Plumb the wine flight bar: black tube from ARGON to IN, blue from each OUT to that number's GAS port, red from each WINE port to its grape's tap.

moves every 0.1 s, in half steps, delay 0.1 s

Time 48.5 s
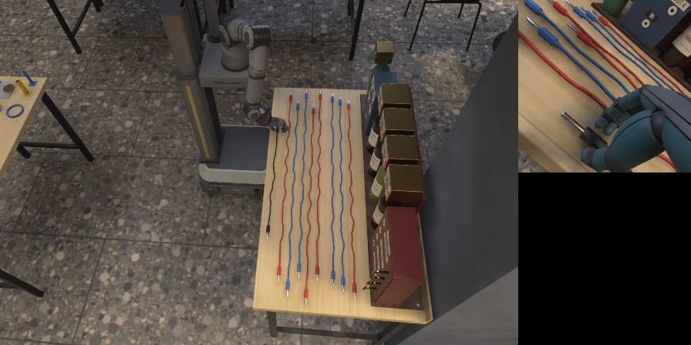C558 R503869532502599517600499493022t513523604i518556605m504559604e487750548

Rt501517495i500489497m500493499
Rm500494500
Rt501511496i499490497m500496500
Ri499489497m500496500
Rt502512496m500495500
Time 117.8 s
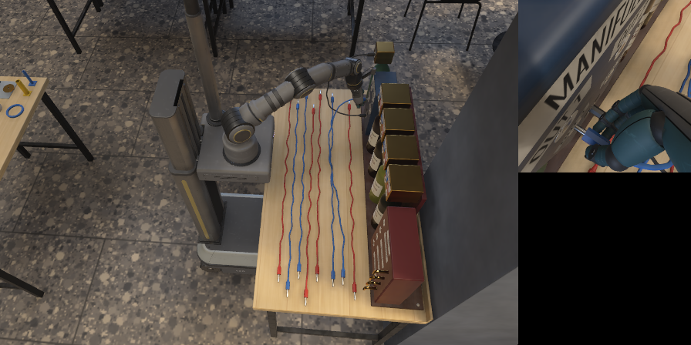C558 R595837544538577551493557418015t511525604i517552605m504551605e521758495

R492500499500512484500m500503500
R487500500499516477500
R484500503497522469500t501499500i500502500m500503500
R483500504496526464500
R480502504495530460500t502500500i501502500m500502500
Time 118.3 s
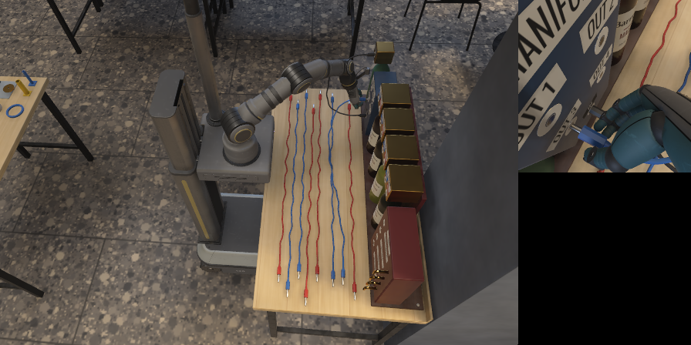C558 R594837544556570544493557418021t511522604i517555605m504555605e517753499

R478502505495530460500
R481502505496532459500
R481502505496530459500e457512567
R483504504496530461500
R484502503497526466500
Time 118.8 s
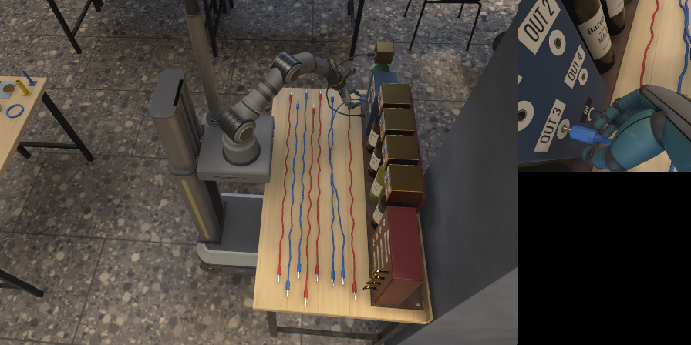C558 R590838545580552528492557418022t513522604i518556605m504556605e509753511

R488500502498520473500
R493500501499514480500
hold
R497500500
hold
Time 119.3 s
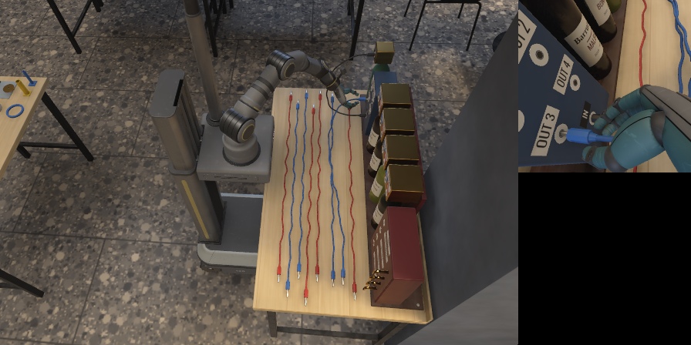C558 R589837545589541520491558419022t513522604i518556605m504556605e506756516

Rt500503500i500498500m500498500
Rt500505500i500496500m500496500
Rt500505500i500496500
Rt500505500i500496500m500496500
Rt500504500i500495500m500496500
Rt500504500m500496500
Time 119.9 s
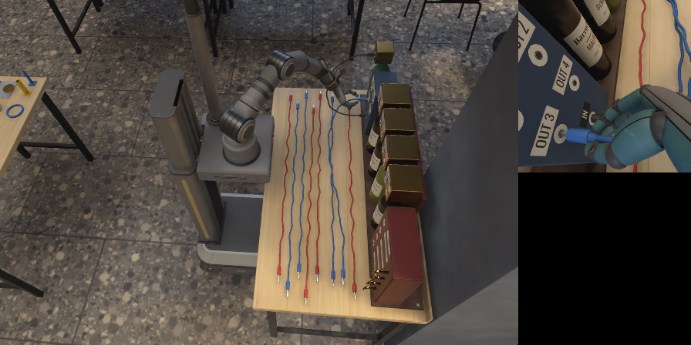C558 R589837545589541519491558419011t513528605i518551605m504552605e505756516

Rt500504500i500495500m500496500
Rt500505500i500499500m500496500
Rt500505500m500496500
Rt500499500i500501500m500496501
Rm500495500
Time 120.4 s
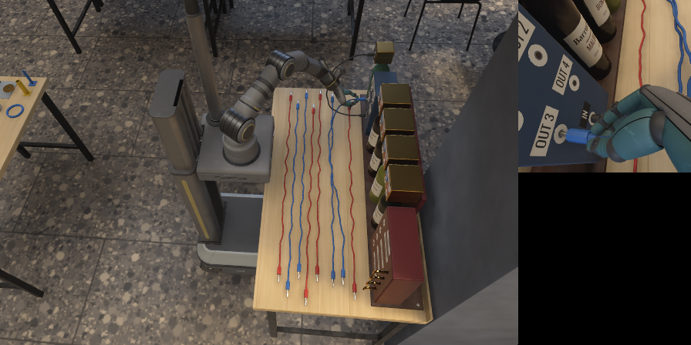C558 R589837545589541519491558419003t513532605i518549606m504547605e505756516

Rt500499499m500494499
Rm500493499
Rt501509497i499494498m500497498
Rt502523491i499485494m501493496
Rt504534481i499478488m501489492
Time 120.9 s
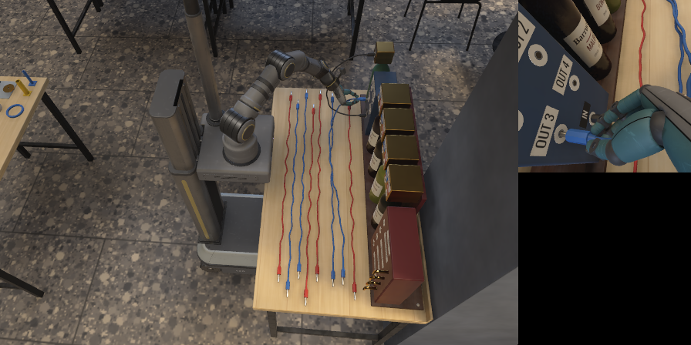C558 R589837545589541519491558419000t513532604i518548605m503542606e505756516

Rt505536478i498476487m501488492
R504498499t504532481i498478488m500489493
R509500498t503527485i499481490m501492495
R516500497t503523489i498484493m500494497
R525500495t502518492i499487495m501496498
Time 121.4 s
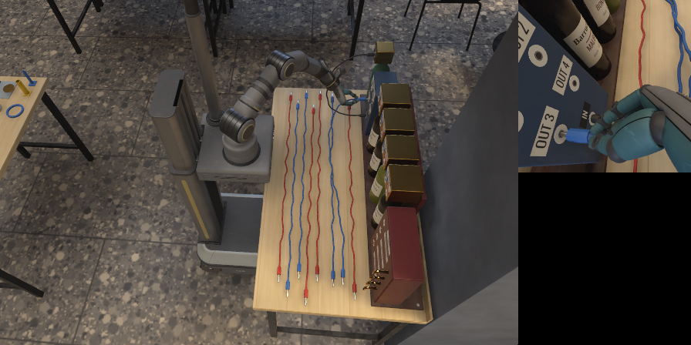C558 R589837545589541519491558419000t513535603i517548605m502539604e506756516

R530502495t502513495i501490496m502498499
R535502494
R539500493
R536500493t502515494i499488496
R527502495
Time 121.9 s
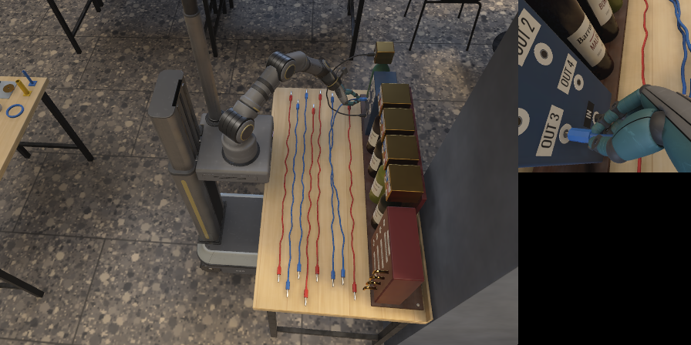C558 R593837545589541519491558419000t513534604i517548605m504540604e508758515

R517500496t502517493i499487495m500496498
R512500495t502518492i500486494
R505500496
R497500497t502520491i499485494m500495498
R493500498t502521490
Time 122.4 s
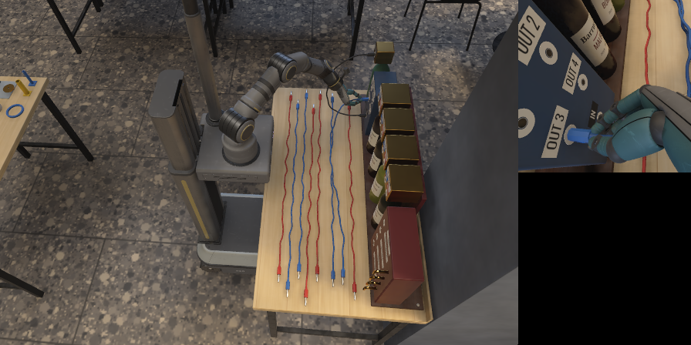C558 R592837545589541519491558419000t513534604i518548605m503540604e507758515

Rt503522490i499484493m501495497
R494502500t503523489i501483493m501495497
Rt503524488i499483492
Rt501519492i496488495m500495497
Rt501513495i496500500m501496498
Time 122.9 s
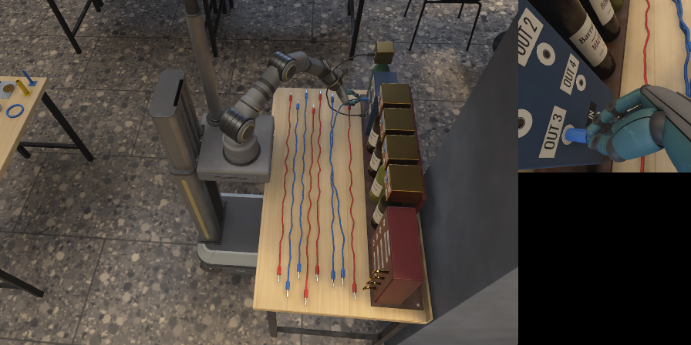C558 R592837545589541519491558419000t513536603i521538602m503540604e507757516

Rt501510497i497501501m501498499
R496504495t502511496i498499500m500497499
Rt502506498i499502501m500497499
Rt502505498
hold
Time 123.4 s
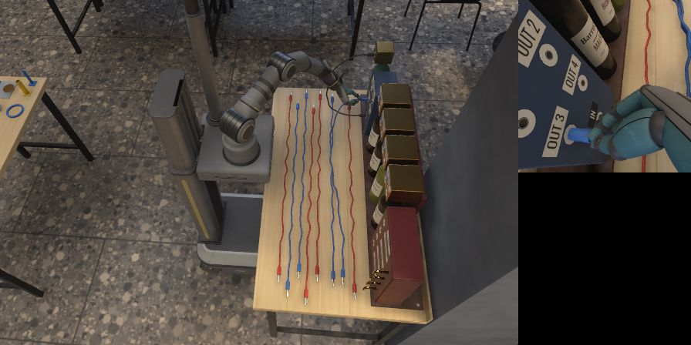C558 R592837545589540519492558419000t510535604i518539603m503541606e507757516

Rt503504499i500504502m500498499
Rt503498500i500509502m500505499
Rt503489501i501516503m500512501
Rt502487501i501518503m500514500
Ri500520503m500515499
Rt500494500i500521504m500513499
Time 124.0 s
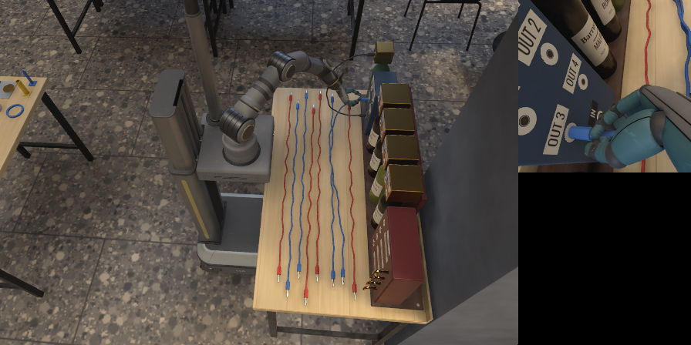C558 R591836545589540519492558419016t512523605i518545601m503557605e507757516

Ri500523504m501508499
Ri499512502m500500501
R499496498i500498500
R494490500i500494500m500497501
R487480500500498503500i500494500m500498500
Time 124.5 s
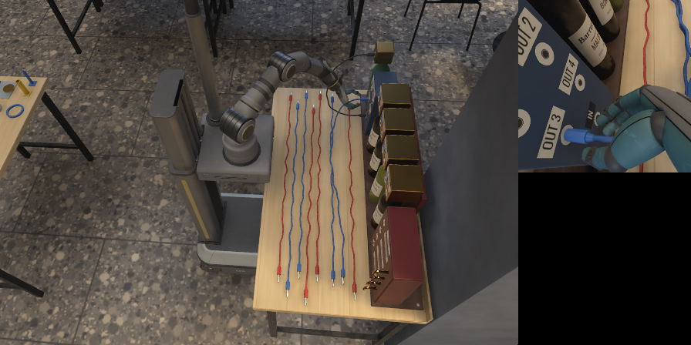C558 R591837545589541519491558419026t512521605i518560606m503559606e507757515

R476468499498496504500
R463458497498490510500
R452452496497484515500
R442450494498476523500
R434454493495472528500
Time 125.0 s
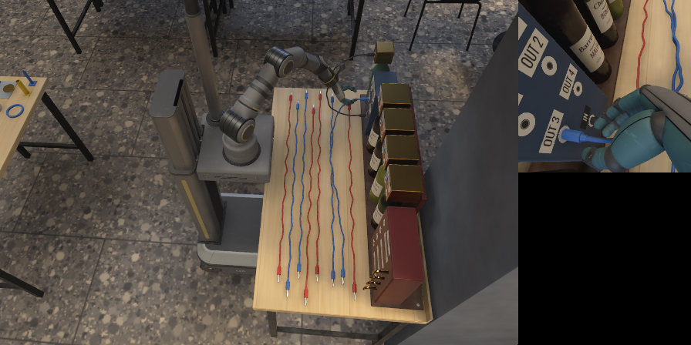C558 R582829545583549527494556417024t512521605i517557606m503558606e503746511

R430460494496466532500
R426466497494464534500
R425470498496464535500
R423474502493464535500
R424480503491462533500
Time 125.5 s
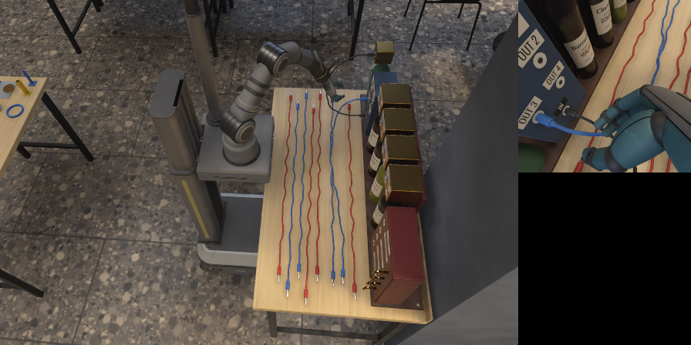C558 R567823545561567542503552414024t512521605i517557606m503558606e498733500

R426486508490462529500
R430490510489460525500
R431494511486458517500
R435498513483456511500
R438504516481454505500
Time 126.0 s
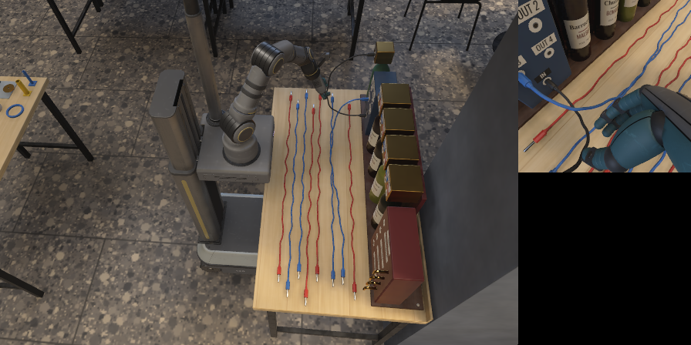C558 R553822547539578549518546413024t512521605i517557606m503558606e494728494

R443506519482454500500
R446508522480454498500e478494511
R450510524481454495500
R452514527481454495500
R456516532481454495500
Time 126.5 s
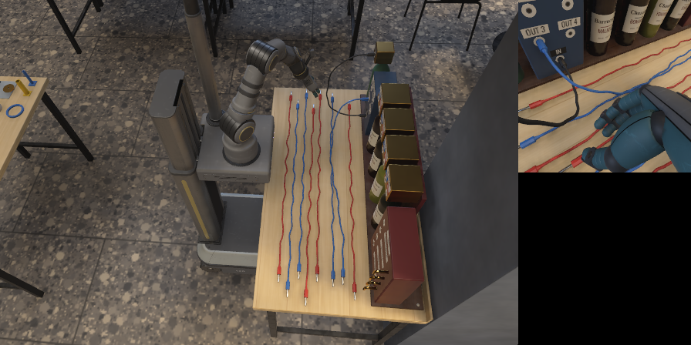C558 R541824553523584548549532419024t512521605i517557606m503558606e490727496

R462520535481454495500
R470522539481454493500
R478526542481454493500
R489528546481454493500
R499528548482454494500
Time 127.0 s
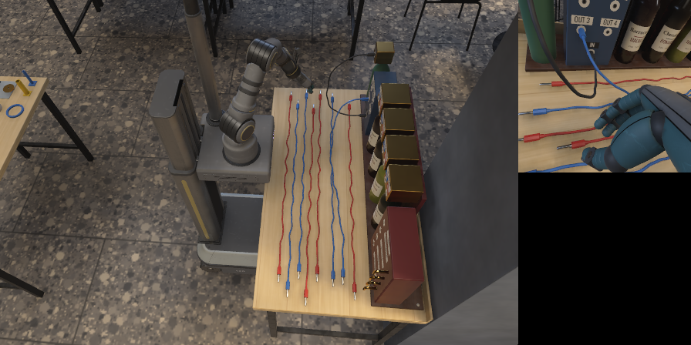C558 R535829560514590542572520433024t512521605i517557606m503558606e491730501

R509528548482454494500
R516528547482454494500
R523528546481454493500
R529528544481454493500
R533528543481454493500
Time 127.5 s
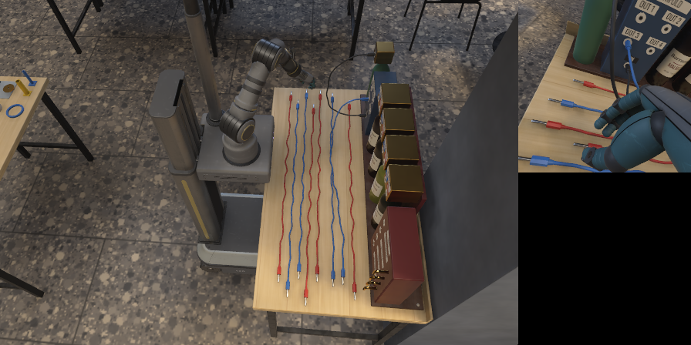C558 R538835570506594533590509457024t512521605i517557606m503558606e495736508

R539528540482454494500
R548532541482456494500
R559536542483458496500
R572544533485462494500
R586550519489470496500
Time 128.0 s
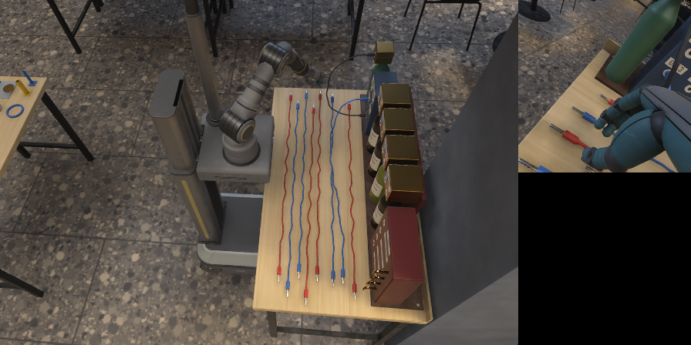C558 R549843579501598520599502488024t512521605i517557606m503558606e501746512

R591550494492480496500
R586546472496488498500
R570536456
R548524454
R527514461
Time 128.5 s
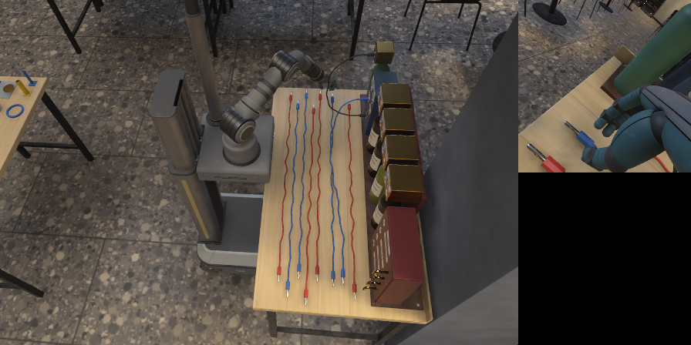C558 R563851573500599517600501495024t512521605i517557606m503558606e509754512

hold
hold
hold
hold
R504506499
R510516502
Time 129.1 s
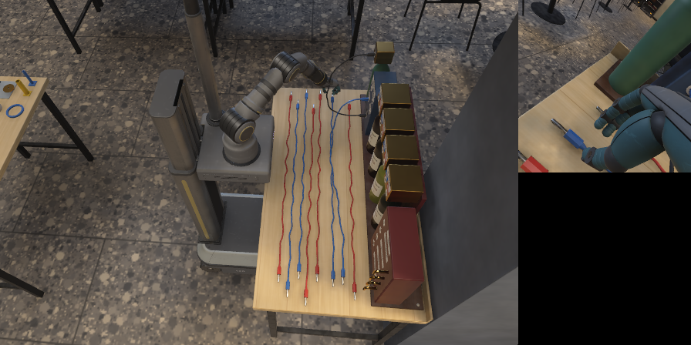C558 R564852571500599517600500495024t512521605i517557606m503558606e509754511

R518536503502502499500
R524550506502504499500
R525564508
R525568508500504500500
R518560506
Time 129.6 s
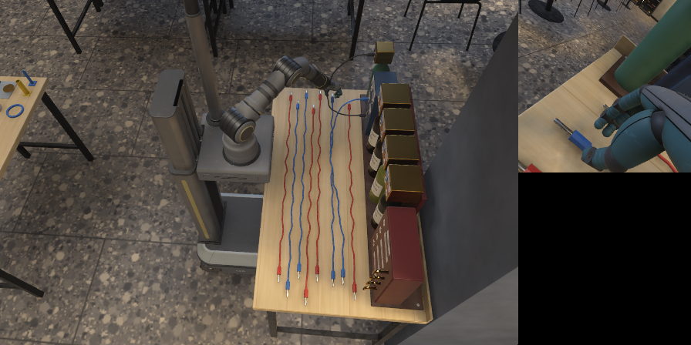C558 R569862573501598517600500493024t512521605i517557606m503558606e512763514

R511548504
R504532502
R503520500
Re495510510
hold
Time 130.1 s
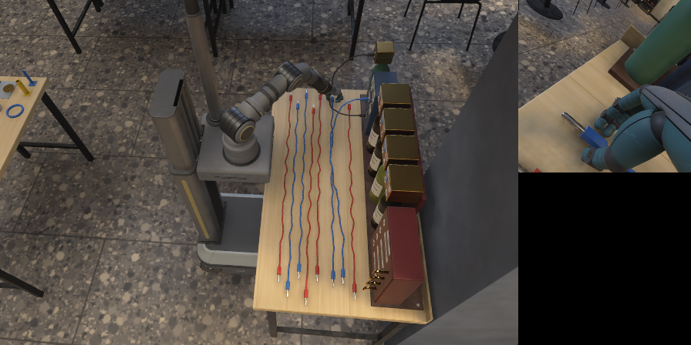C558 R570868574502598517600500492024t512521605i517557606m503557605e513770515

hold
Rt500503500i500496500m500499501
Rt500505500i500493500m500497501
Rt500505500i500493500
Rt500505500i500493500m500496501
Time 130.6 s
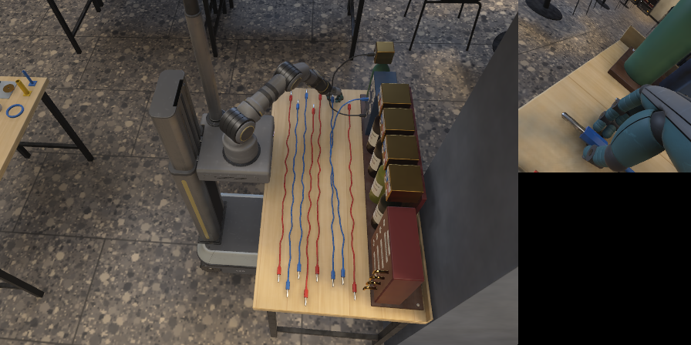C558 R571868574502599517600499492016t513525605i517552606m503555605e512770516

Rt500505500i500493500m500496501
Rt500500499i500498499m500496500
Rt500500499m500495500
Rm500495500
hold
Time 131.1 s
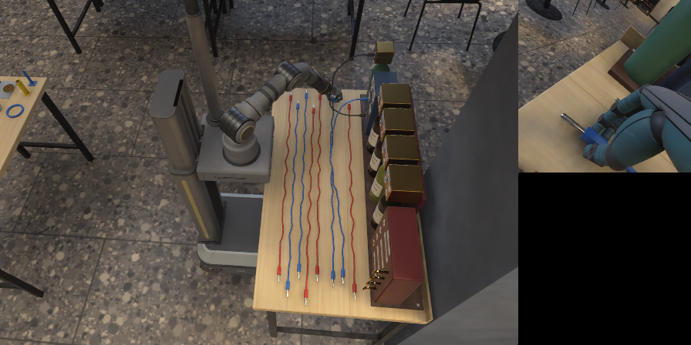C558 R571868574502598517600499492013t512524604i518550606m504549605e512770516

Rt501504499i500496499m500501500
Rt501512497i500492497m500499499
Rt502519494i499488495m500496498
Rt502521493i499487495m500495498
hold
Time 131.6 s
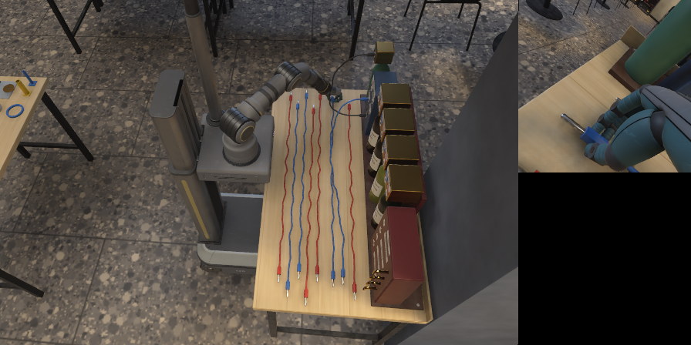C558 R570869574502598517600500492010t512527604i518548605m503550604e512770516

Rt503519493
hold
Ri499486494
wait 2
R499498498
R496490498
R489478499501504502500
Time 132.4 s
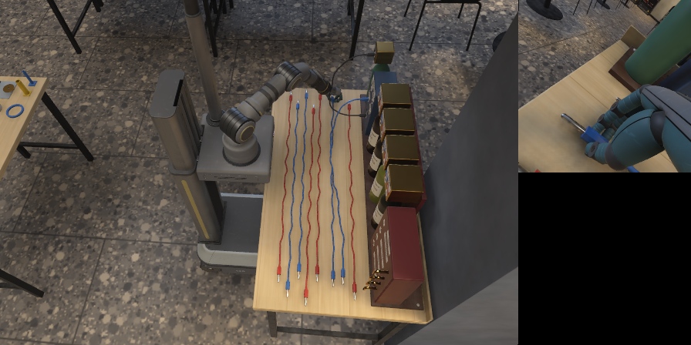C558 R570868574501599517600500492010t512527604i517549605m503550604e512770516

R477466498504510502500t502515495i499488496m500495499
R461458497508520504500t502512496i500490496m500496499
R444456495511530507500
R428458490513538510500
R417462486515542511500t502515495i499489496
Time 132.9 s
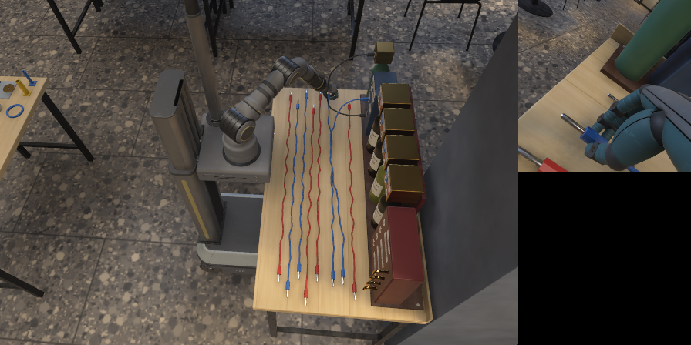C558 R562861573501597522598504479010t512526604i519548605m503550605e509761515

R414462478516544513500t502517494m501495498
R416462472516546513500t503519493i498487495m501494497
R419460463516548513500
R421460456516548513500
R425460448516548513500
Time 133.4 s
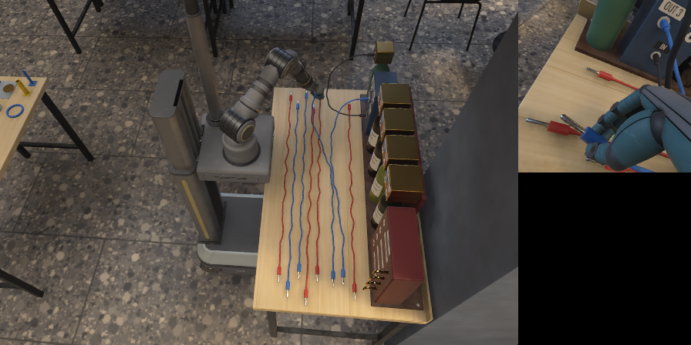C558 R544853567503594534584517448010t512527604i517548605m504550604e503749513

R433460439516546513500
R442460431516546513500
R455460425516548513500
R470460421516548513500
R481460419516548513500
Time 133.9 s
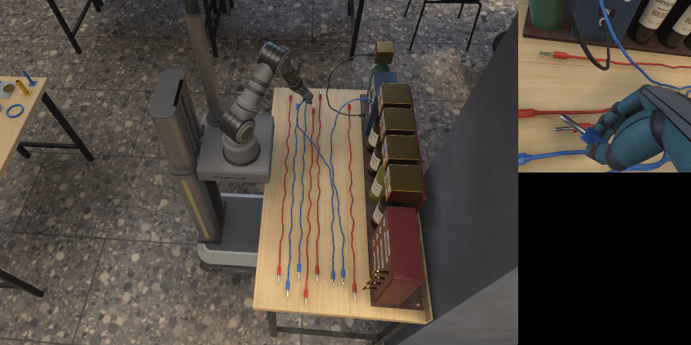C558 R534845554508590544562530427010t512527604i517548605m504550604e498736505

R495460420516548513500
R510460421516548513500
R522460427516546513500
R532462429516546513500
R544464434516546513500t503513496i500491496m499496498
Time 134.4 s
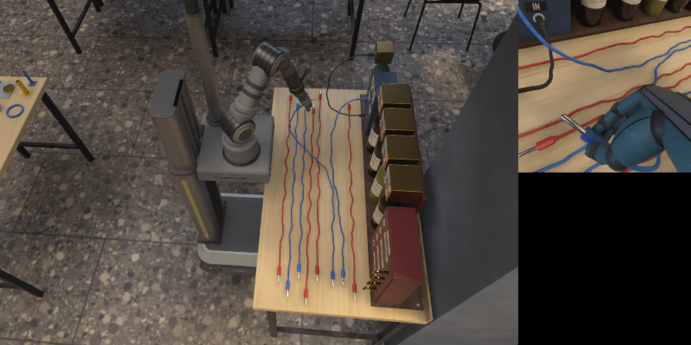C558 R536837541515586549536542417010t512527604i517548605m504550604e495728493

R552466441516548513500
R563470447516546513500
R571472454517546511500e512498471
R586480459516542510500e526508478
R597488466513536510500e540518485
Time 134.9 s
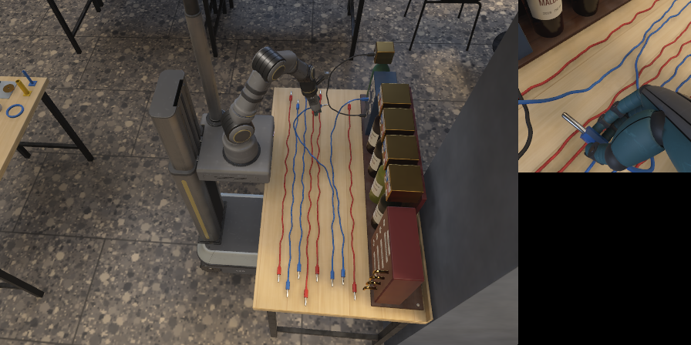C558 R551831530525581553502554416010t512526604i517549605m503549604e496726485

R607498472509528508500t502514496i500490497e557532486
R613508478507518505500e568546485
R609516487504510502500t502516495i499488496e571554488
R599522493t502518494i499487495m501495498
R581524500t503519493i499487494m501494498
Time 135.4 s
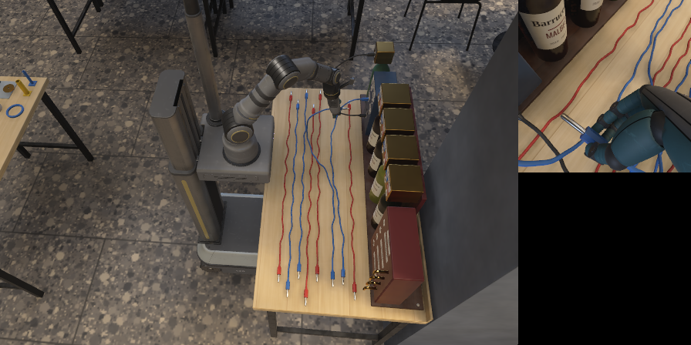C558 R571833527528580553491557418010t512526604i518548606m503550604e509735483

R562522502t503519493
R542518504
R527512501
Rt502513496i498491497m500496498
R507502499
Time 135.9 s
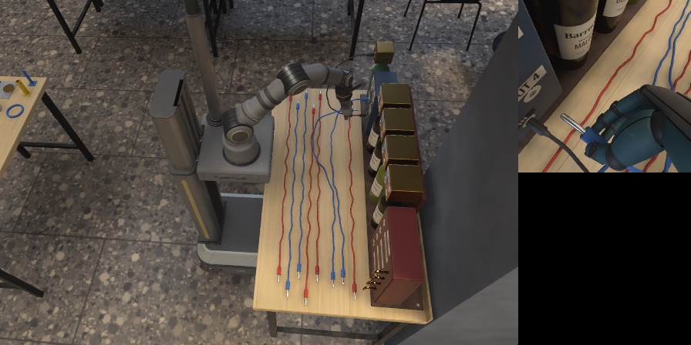C558 R580837528528580553491557418010t512527604i518549605m504550605e515742484

hold
hold
hold
R504500499500502500500
R512500498501502502500
R521502498501504502500
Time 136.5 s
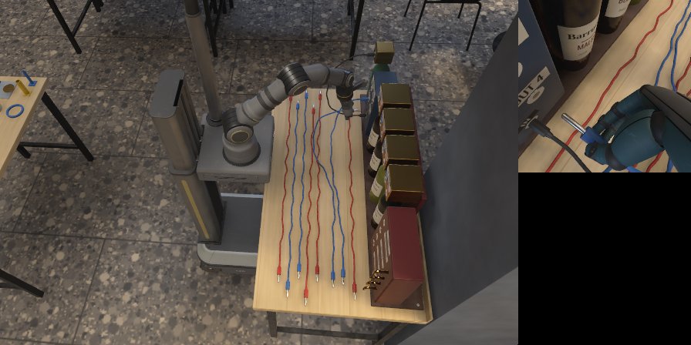C558 R581837528529580553491557419010t512527604i517549606m504550605e516742484

R529502497e522526492
R536504496500504503500
R539502493500504503500
R536500493501504502500
R530498493502504499500
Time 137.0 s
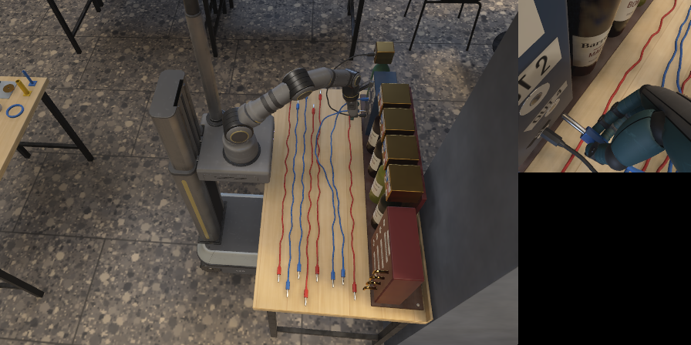C558 R588838527529580552488557419010t512527604i517549606m504550605e520748483

R526496494500504494500
R523494493499506490500
R522494495498508486500
R517496496498510486500
R515496496497510487500t503514496i500489496
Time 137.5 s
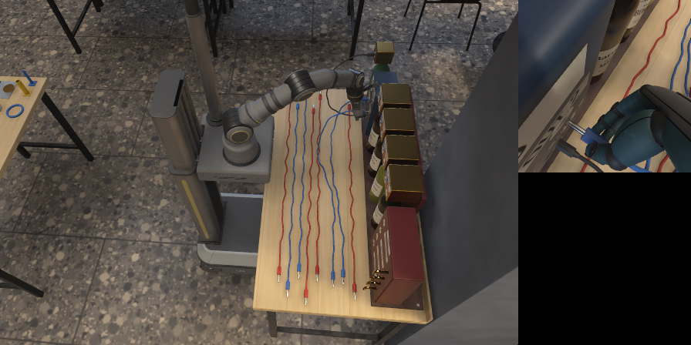C558 R592837527535579551488558419010t511527604i517549606m503550604e520749484

R513498497499508490500t504516495i500488495m500495498
Rt504517494i500487494m500494497
Rt504518493i500486494
hold
R503496497
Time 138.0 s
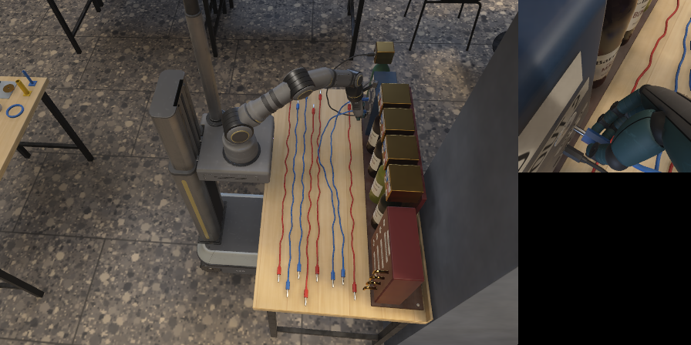C558 R593837526540577549487558419010t511527604i519548605m503549604e520749485

hold
hold
R502496499499500498500t502510498i499493498m500497499
R499498498t500500501i499500500m500499500
Rt500499500i500501500m500501500
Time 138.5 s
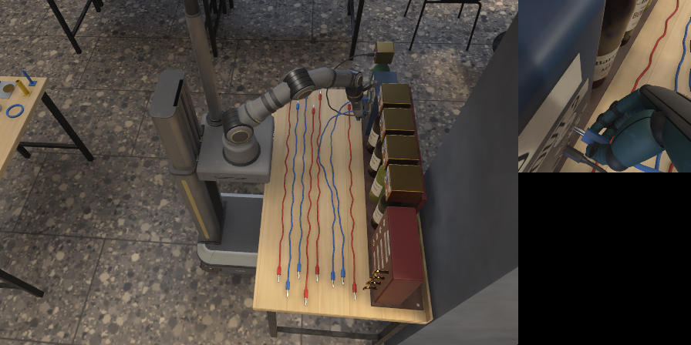C558 R593837526540577549487557419011t511526605i519549606m503549604e520749485

R499498498t500499500i500501500m500502500
R497498500500502497500t500499499i501502499m500502499
R494498500499504493500t500498500i500503500m500503500
R492500499498510486500t500497500i500504500m500503500
R488500502496516477500t500498500i500502500
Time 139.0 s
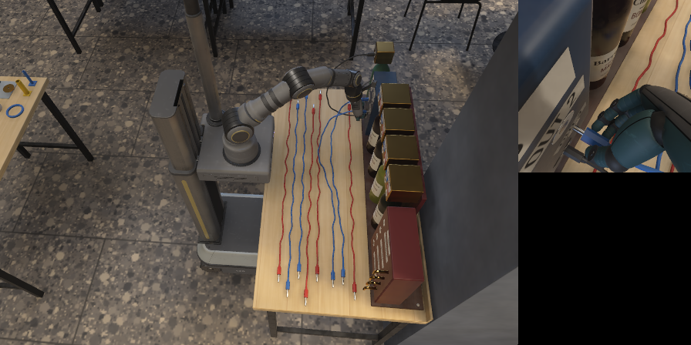C558 R593837526544576547488557419018t511523604i519553606m503553604e518747486

R485502504497520469500t501499500i500504500m500502501
R483502504495524463500i499503500m500502501
R480504504495526460500t501500500
R480504504494526458500t501500500
R481502505494528458500m500501500
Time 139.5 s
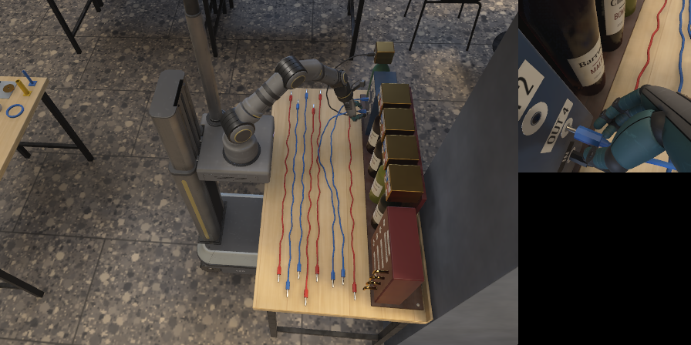C558 R590837527568564536489557419022t512522604i518557606m503556605e512743496

R481502505494526458500
R483502504496526461500
R485502504497522466500e468520561
R490502503498518473500e476518546
R493500501497512481500
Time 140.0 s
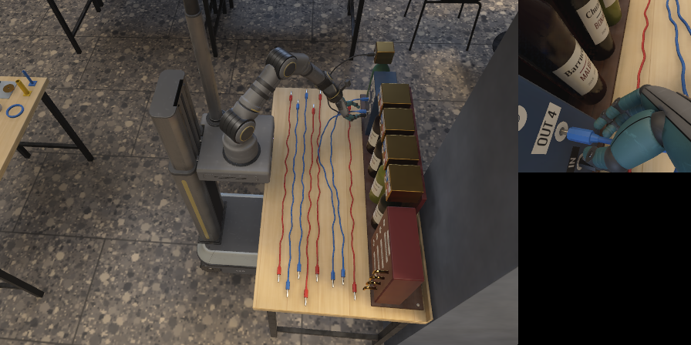C558 R588838528586545522490558419022t512522604i518557606m503556605e505746509

R496498501498506488500
hold
hold
Rt500503500i500496500m500497500
Rt500505500i500494500m500495500
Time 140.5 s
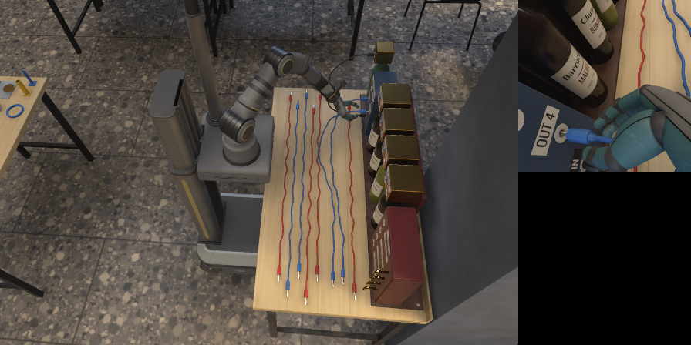C558 R587837528589541519491557419021t512523604i518556606m503556605e504747511

Ri500494500
Rt500504500i500494500m500495500
Rt500504500i500494500m500495500
Rt500504500i500494500m500495500
Rt500504500i500499499m500495500
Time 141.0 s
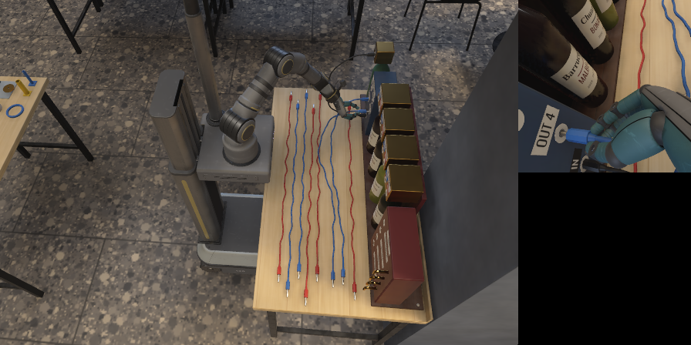C558 R587837528589541519491557419006t513529604i518548606m503548605e504747511

Rt500504500m500495500
R502500499t500504500m500495500
R506500498t500499500m500494500
R510500497t500499500m501494500
R517500496t501509497i499495498m501497498
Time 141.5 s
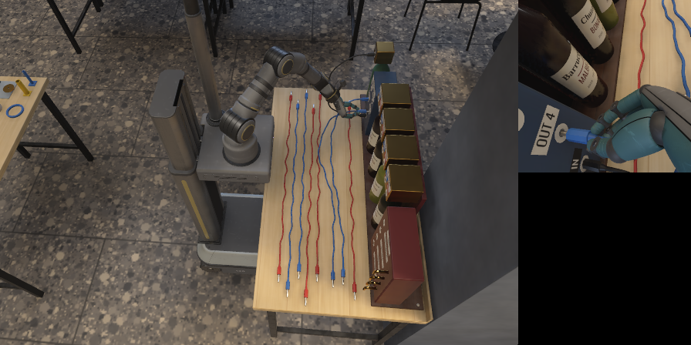C558 R587837528589541519491557419002t512531605i518548605m503541606e504747511

R522500495t503523491i499487495m501494495
R527498495t505534482i498479490m501490493
R532498494t506537477i498476487m501488492
R535500494
R535500494
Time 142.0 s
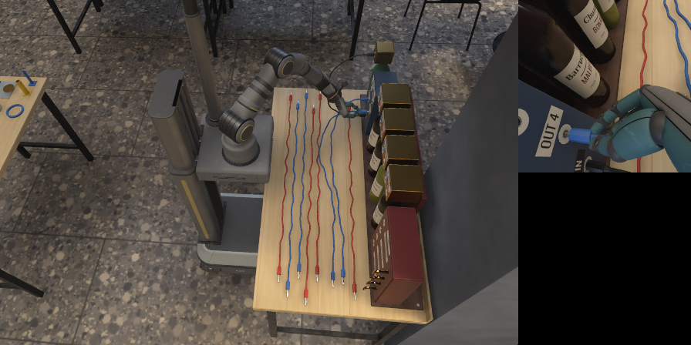C558 R591837527589541519490557419000t511535604i518548605m503539604e506749510

hold
hold
R510502497
R503502497
R496500498
R492500499500500500500
